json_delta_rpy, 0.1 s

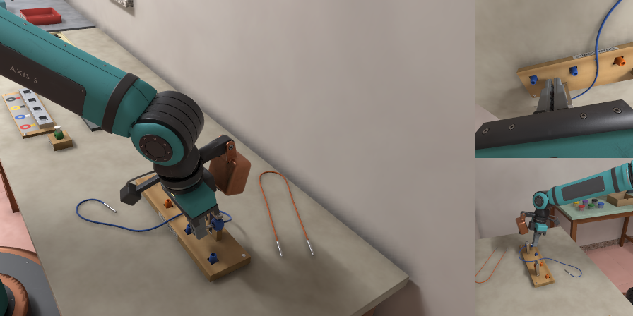R 569 -175 56, 22 9 -97, -38 92 0, 3. Camera 485 -712 566, 22 81 -55, 97 -21 7

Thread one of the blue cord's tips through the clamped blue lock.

{"arm": {"position": {"x": -7.6, "y": -2.9, "z": -6.7}, "rotation": {"roll": 0.2, "pitch": 0.0, "yaw": 0.0}, "grip": 0.00}}
